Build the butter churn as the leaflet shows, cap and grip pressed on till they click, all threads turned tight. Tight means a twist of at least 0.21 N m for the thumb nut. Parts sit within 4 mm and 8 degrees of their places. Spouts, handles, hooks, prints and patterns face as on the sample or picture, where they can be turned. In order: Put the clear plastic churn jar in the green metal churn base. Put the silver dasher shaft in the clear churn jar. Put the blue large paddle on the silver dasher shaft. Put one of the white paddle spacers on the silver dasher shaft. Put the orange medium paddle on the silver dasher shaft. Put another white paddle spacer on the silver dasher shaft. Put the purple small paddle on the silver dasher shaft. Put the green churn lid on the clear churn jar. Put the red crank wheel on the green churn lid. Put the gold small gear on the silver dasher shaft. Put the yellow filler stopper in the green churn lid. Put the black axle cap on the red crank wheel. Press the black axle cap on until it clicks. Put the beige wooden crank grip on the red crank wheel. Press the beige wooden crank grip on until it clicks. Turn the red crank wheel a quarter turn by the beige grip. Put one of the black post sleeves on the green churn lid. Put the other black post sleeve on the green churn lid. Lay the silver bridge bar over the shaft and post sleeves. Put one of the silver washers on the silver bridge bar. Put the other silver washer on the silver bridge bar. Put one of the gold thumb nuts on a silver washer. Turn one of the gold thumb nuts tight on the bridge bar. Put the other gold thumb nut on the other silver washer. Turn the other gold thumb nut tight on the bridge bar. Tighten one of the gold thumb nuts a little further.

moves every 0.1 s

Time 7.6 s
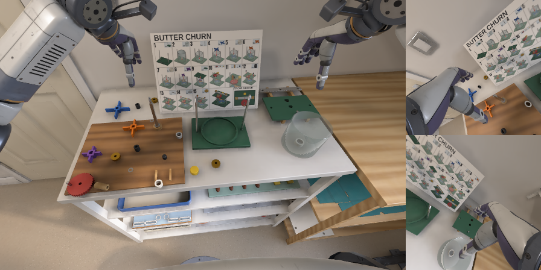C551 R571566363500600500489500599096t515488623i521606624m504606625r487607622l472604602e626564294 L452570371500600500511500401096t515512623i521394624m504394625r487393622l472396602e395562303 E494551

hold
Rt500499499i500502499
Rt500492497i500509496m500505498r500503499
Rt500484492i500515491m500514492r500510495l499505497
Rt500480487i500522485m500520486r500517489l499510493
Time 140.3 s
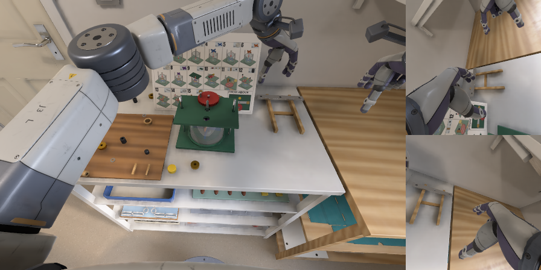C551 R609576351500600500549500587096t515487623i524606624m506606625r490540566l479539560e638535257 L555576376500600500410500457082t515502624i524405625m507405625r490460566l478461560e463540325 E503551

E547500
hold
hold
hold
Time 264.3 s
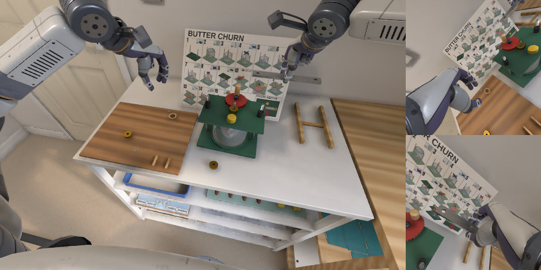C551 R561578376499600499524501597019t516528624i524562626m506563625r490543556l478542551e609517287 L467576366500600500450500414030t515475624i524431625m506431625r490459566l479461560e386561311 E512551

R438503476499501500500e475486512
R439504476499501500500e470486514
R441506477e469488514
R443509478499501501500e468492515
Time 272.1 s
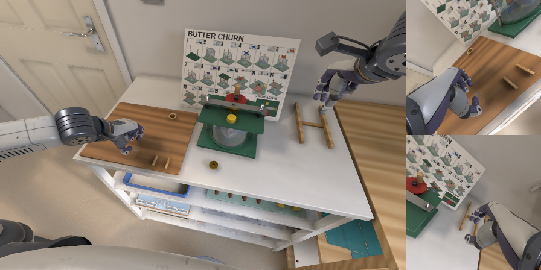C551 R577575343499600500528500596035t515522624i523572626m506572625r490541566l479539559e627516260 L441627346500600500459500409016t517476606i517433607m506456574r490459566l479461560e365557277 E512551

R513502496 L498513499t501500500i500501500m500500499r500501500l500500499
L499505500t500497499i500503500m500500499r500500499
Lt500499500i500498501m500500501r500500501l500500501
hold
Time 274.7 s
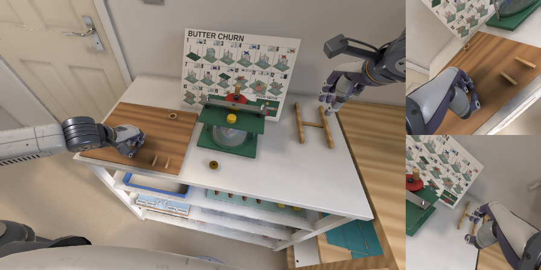C551 R580576342500600500528500596035t515522624i523572626m506572625r490541566l479539559e629517257 L441632346500600501460501409003t518467606i519441607m506457571r490460563l479461557e366559278 E512551

Li501506498m500500497r500500497l501500497
Lm500500497
Lm500500497r500500497
Lm500500497r500500497l500500498
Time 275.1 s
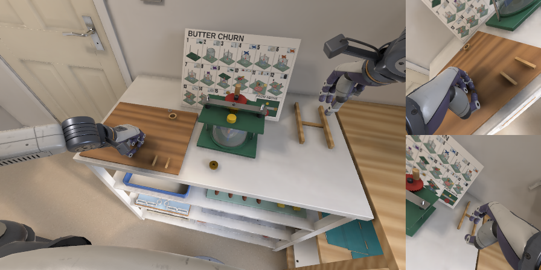C551 R580576342500600500528500596035t515522624i523572626m506572625r490541566l479539559e629518257 L441632346500600501460501409003t518467606i519441607m506456568r491460560l480461555e366559278 E512551

L500498500
L500492500m500500497r499499497l500499498
L506481502
L516470505
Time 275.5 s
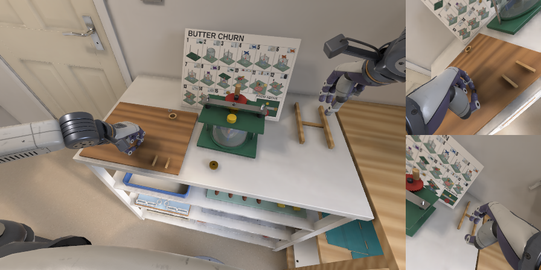C551 R580576342500600500528500596035t515522624i523572626m506572625r490541566l479539559e629517257 L443628346500600500460500408003t518467606i519441608m506456564r490459557l479460552e366559278 E512551

L530463509m500499498r500499499l500499499
L541459514
L549458517e527524549
L552458518i500506497r500499499l500499499
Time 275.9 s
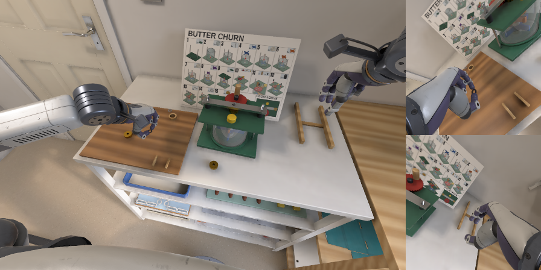C551 R580576342500600500528500596035t515522624i523572626m506572625r490541566l479539559e629517257 L459612352500600500460500409004t518467606i519441608m506455563r490459557l478459551e372566290 E512551

L553460518
L554462518
L555463519t500495497r500499500
L556464519t500498498i501504498
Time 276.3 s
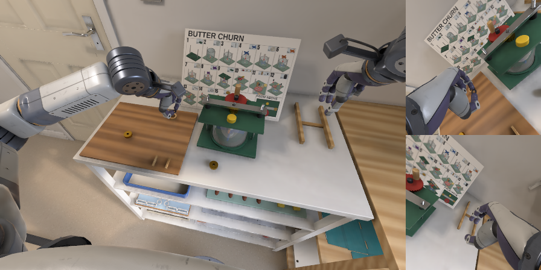C551 R580576342500600500528500596035t515522624i523572626m506572625r490541566l479539559e629517257 L478598358500600500459500409004t518467606i518441608m506455563r490458556l478458551e390572312 E512551

L556468519t500498499i500503499m500500502r500500501l501501501e557492545
L555472518m500500503r500501502l501501502
L547480516
L536490512i501503498m500500502r500500502l500500502
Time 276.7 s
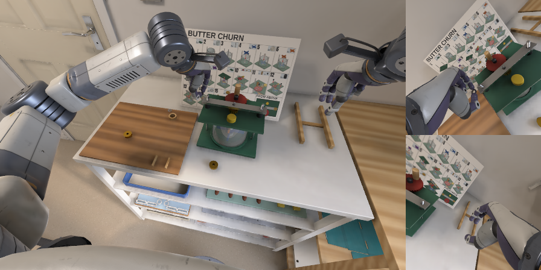C551 R580575342500600500528500596035t515522624i523572626m506572625r490541566l479539559e629517257 L500586366500600500459500409004t517467606i518441608m506456565r490458558l479459553e412568328 E512551

L521498507i501504498
L509500503i501503498
hold
hold
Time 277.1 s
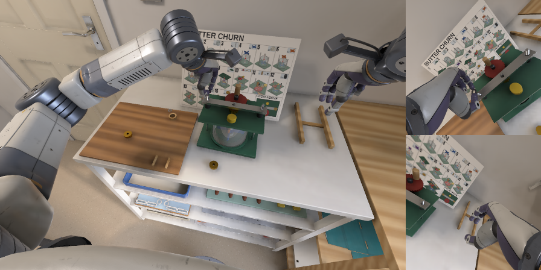C551 R580575342500600500528500596035t515522624i523572626m506572625r490541566l479539559e629517257 L504586367500600500460500409004t517467607i519441608m506456566r490458559l478459554e418568331 E512551

hold
L500505500
L500510500
L499511500
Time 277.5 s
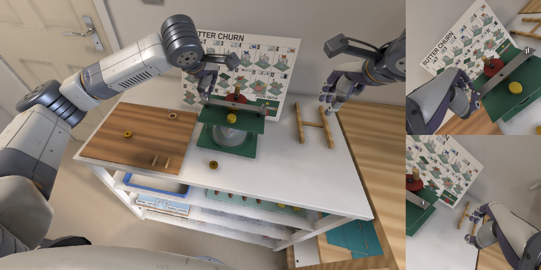C551 R580575342500600500528500596035t515522624i523572626m506572625r490541566l479539559e629517257 L504589367500600500460500409004t517467607i519441608m506456566r490458559l478459554e417569330 E512551

L499508500
hold
L500502500
hold
hold
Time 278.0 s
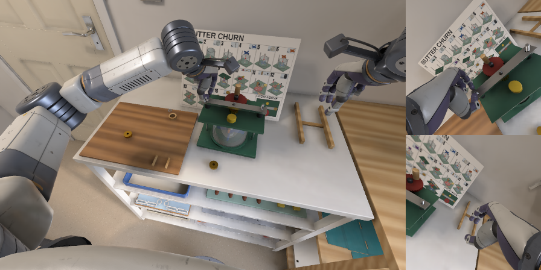C551 R580575342500600500528500596035t515522624i523572626m506572625r490541566l479539559e629517257 L504590367500600500459500409004t517467607i519441608m506456566r490458559l478459554e417570330 E512551

L500505500
L500509500
L500511500
L500508500t500499499i500502499
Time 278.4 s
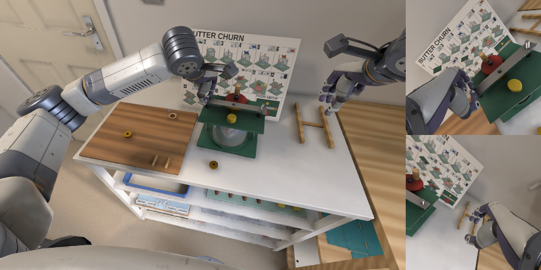C551 R580575342500600500528500596035t515522624i523572626m506572625r490541566l479539559e629517257 L504593367500600500460500409004t517467607i519441608m506456566r490458559l478459554e416571329 E512551

Li500501500
Lt500501500i500499500
Lt500504501i500497500
Lt500506501i500494500
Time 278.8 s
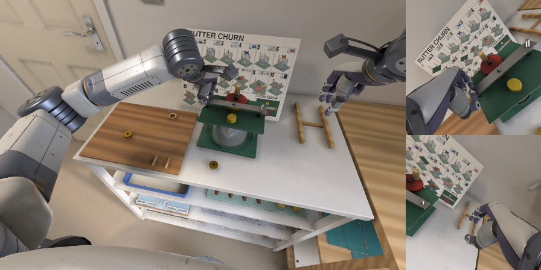C551 R580575342500600500528500596035t515522624i523572626m506572625r490541566l479539559e629517257 L504594367500600500460500409005t517468607i519440608m506456566r490458559l478459554e416572329 E512551

Lt500506500i499492500m500501504r500501503l500500502
Lm500501505r500501505
Lm500500506l501502503
Lm500500504r500501503l501502503
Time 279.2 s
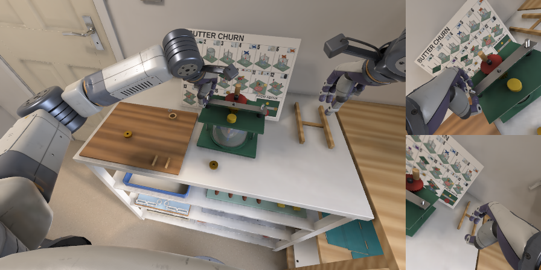C551 R580575342500600500528500596035t515522624i523572626m506572625r490541566l479539559e629517257 L504594367500600500459500409015t517474607i518433608m506456572r490459564l479460556e416572329 E512551

Lm500500503l500502503
Lr500500502l500500502
Ll500500502
hold
Lr500500501
L500496500
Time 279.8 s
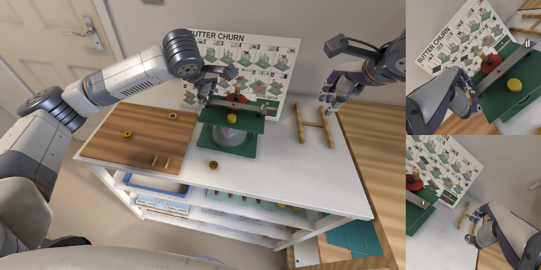C551 R580575342500600500528500596035t515522624i523572626m506572625r490541566l479539559e629517257 L504594367500600500459500409015t518474607i518432608m506457574r490459566l479461560e416572329 E512551

L500489500
L497486502500502500500
L492489506500506500500
L484500512500512500500
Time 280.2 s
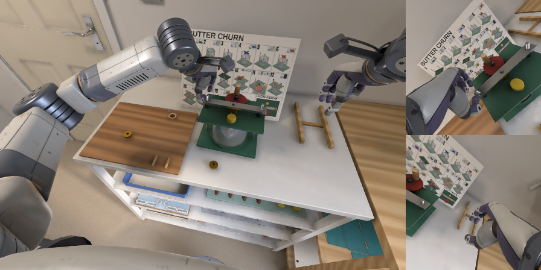C551 R580575342500600500528500596035t515522624i523572626m506572625r490541566l479539559e629517257 L502589368500600500455500411015t518474607i518432608m506457574r490459566l479461560e415570329 E512551

L475513519500519500500
L467526525500524500500
L463533528500527499500
L462538529500529499500
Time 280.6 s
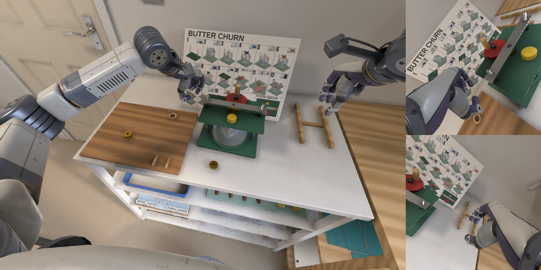C551 R580575342500600500528500596035t515522624i523572626m506572625r490541566l479539559e629517257 L490600378500600500428500430015t518474607i518432608m506456574r490459566l479461560e404573323 E512551

L463540529500530500500
L464540528501529500500
L464542528501529500500
L466541525501527500500
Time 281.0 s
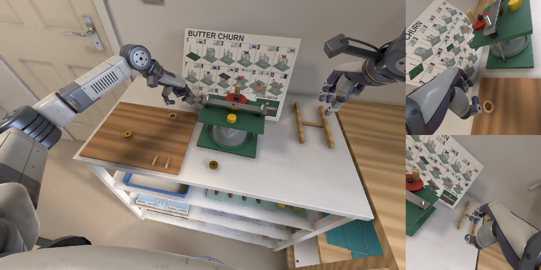C551 R580575342500600500528500596035t515522624i523572626m506572625r490541566l479539559e629517257 L475616389501600500407500463015t517474607i518432608m506456574r490459566l479461560e401578319 E512551

L469539523500525500500
L476532519500520501500
L483525513501515501500
L490515508501509501500
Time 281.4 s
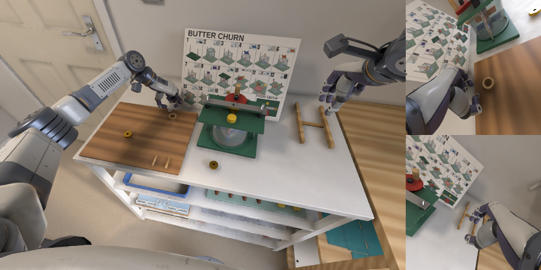C551 R580575342500600500528500596035t515522624i523572626m506572625r490541566l479539559e629517256 L466628396500600500401500488015t517474607i518432608m506456574r490459566l479461560e408581322 E512551

hold
L499501501
hold
hold
L500505500
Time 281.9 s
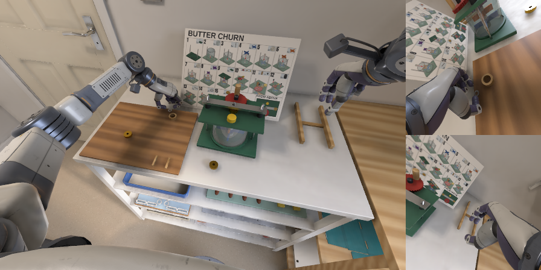C551 R580575342500600500528500596035t515522624i523572626m506572625r490541566l479539559e629517257 L466629396500600500401500489015t517474607i518432608m506456574r490459566l479461560e410581323 E512551

L500510499
L500511499e499501499
L500508500
L499504500
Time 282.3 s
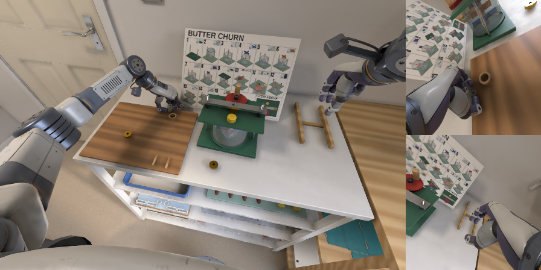C551 R580575342500600500528500596035t515522624i523572626m506572625r490541566l479539559e629517257 L466632396500600500401500489015t517474607i518433608m506456574r490459566l479461560e409582323 E512551

hold
hold
Lt500495500i500504501
hold
Li500505501
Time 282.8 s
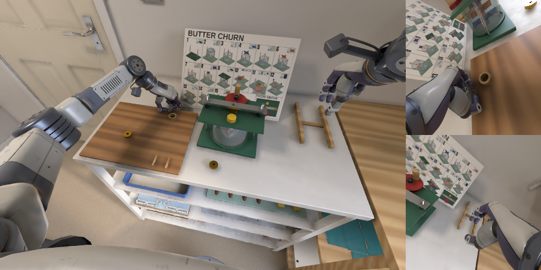C551 R580575342500600500528500596035t515522624i523572626m506572625r490541566l479539559e629517257 L466632396500600500401500489010t517471607i518435608m506457574r490459566l479461560e409582323 E512551

Li500505500
Lt500498500i500505500
Li501505500
Lt500497500i501505501
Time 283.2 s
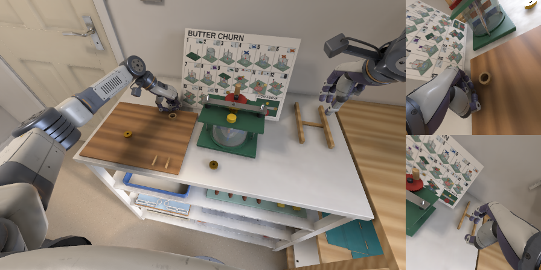C551 R580575342500600500528500596035t515522624i523572626m506572625r490541566l479539559e629517257 L466632396500600500401500489005t517468607i518440607m506457574r490459566l479461560e409582323 E512551

Lt500497500
Lt500500499i499500500
Lt500498498i500502498r500500499l500500499
Lt501496497i501504497m500500497r500500497l500500497
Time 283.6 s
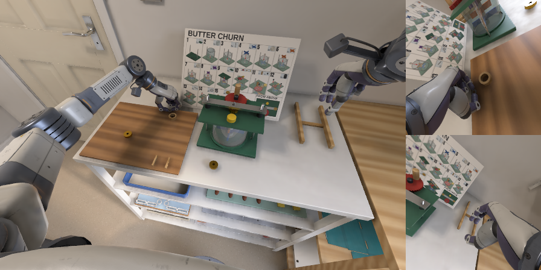C551 R580575342500600500528500596035t515522624i523572626m506572625r490541566l479539559e629517257 L466632396500600500401500489004t517468607i518442608m506457574r490459566l479461560e409582323 E512551

Lt501494497i501506497l501500497
Lm500500497r499500497
Lm500500497r499500497l501499497
Lm500500497
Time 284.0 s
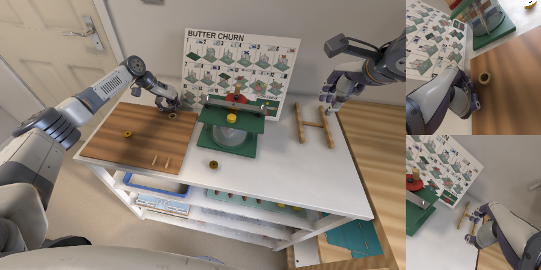C551 R580575342500600500528500596035t515522624i523572626m506572625r490541566l479539559e629517257 L466632396500600500401500489003t518467606i518441607m506456570r490459563l479461556e409582323 E512551

Lm500500497r500500497
Lm500500497r500499497l500500498
hold
L500499500m500500497r500499497l500500498
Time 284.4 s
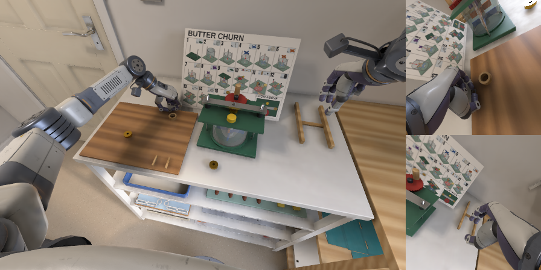C551 R580575342500600500528500596035t515522624i523572626m506572625r490541566l479539559e629517257 L466632396500600500401500489003t518467606i518441607m506456567r490459559l479460553e409582323 E512551

L500494500
L501483500
L502470499i501507497m500499498r500499498l500499499
L508458496500499500500t500496498i501505498
